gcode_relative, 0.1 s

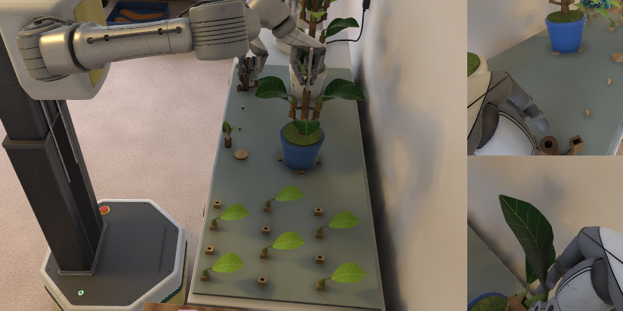R 676 -31 266, 3 -26 -96, 100 1 3, 0, tips 17 39 133, 18 61 136, 7 48 69, -11 46 60. L 515 286 73, -30 -36 -89, -77 64 0, 23, tips 14 -23 134, 17 -78 136, 7 -47 80, -11 -43 71. Base. Camera 509 -1104 998, -2 73 -68, 100 2 -1

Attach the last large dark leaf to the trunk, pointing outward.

T1 G91 G1 X-0.1 Y0.0 Z-2.0
T2 G91 G1 X0.0 Y0.0 Z0.0 A0.0 B0.0 C0.0 S23.0
